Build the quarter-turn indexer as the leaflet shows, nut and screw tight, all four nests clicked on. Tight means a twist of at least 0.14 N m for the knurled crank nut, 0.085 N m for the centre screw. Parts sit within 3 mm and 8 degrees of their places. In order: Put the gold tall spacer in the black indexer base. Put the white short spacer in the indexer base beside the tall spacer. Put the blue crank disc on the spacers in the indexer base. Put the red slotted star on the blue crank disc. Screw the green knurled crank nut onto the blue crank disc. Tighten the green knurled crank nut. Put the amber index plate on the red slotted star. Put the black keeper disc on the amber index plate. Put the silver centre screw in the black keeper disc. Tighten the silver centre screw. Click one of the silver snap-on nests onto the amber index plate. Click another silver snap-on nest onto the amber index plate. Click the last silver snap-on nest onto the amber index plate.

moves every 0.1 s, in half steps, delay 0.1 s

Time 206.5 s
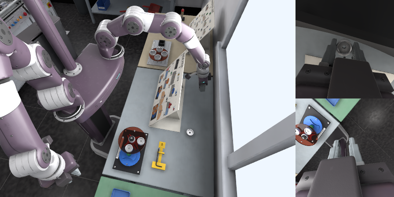C557 R430655270500600500424500435023e417547316 L582712407521598498489500401039e522608413

L501386465501510502500
L487392462501510502500
L470396459498510501500
L454402455498508501500
L440410454500508500500
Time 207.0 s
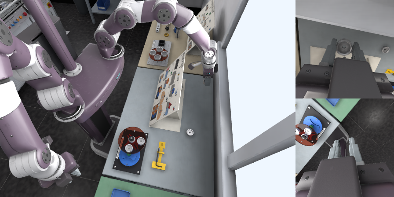C557 R430655270500600500424500435023e417547316 L580684397522597495481500402039e515587410

L429418453500508500500
L425422452500508500500
L421424453499506502500
L418432452499508502500
L413440449498512501500
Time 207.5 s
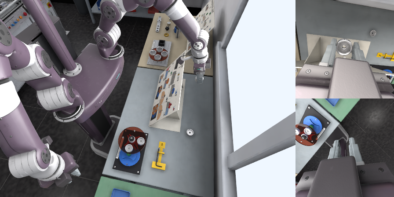C557 R430655270500600500424500435023e417547316 L562663384523597494475500403039e498567405

L406454445500516500500
L401472442501520502500
L400494440501526502500
L401512442499530502500
L402528444499532504500
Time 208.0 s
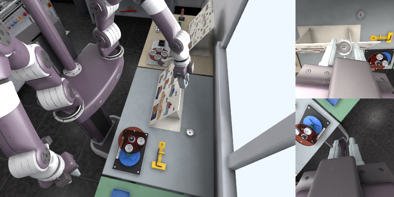C557 R430655270500600500424500435023e417547316 L538656369522597491458501409039e480557403

L403538444499532504500
L403542444501534502500
L404544446501534502500
L404546446499534502500
L406548447499534502500
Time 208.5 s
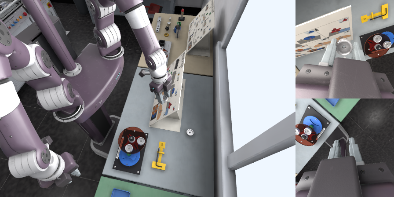C557 R430655270500600500424500435023e417547316 L511668352517597485431501427039e472558393

L409554448499534502500
L410562452499534504500
L417572456499532502500
L423580463498530501500
L431588469498528501500
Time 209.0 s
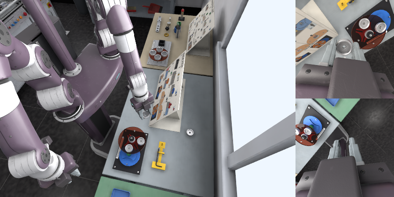C557 R430655270500600500424500435023e417547316 L491683340511598482415501448039e469565382

L437594474499526502500
Re500498500 L440598479498526501500e485580444
Re499498498 L445594482498524501500e479584460
L462560490498514501500e483554478
Le493518490
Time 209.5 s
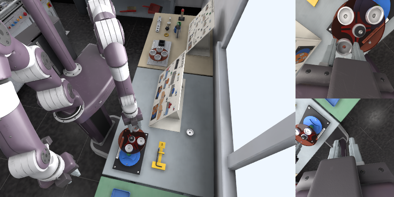C557 R430655269500600500424500435023e417547316 L477707334507598481405500468039e466584368

hold
hold
hold
hold
hold
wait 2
